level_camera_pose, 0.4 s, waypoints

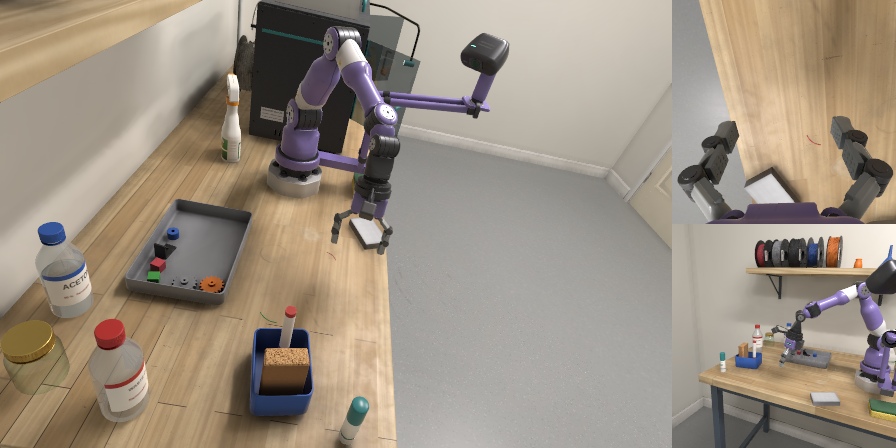R 143 515 612, -3 97 -24, -99 0 15, 82. Camera 619, 12 60 79, 98 -19 0
R536629403497597476401500515082

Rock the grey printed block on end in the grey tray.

R548634428498599514401500484082
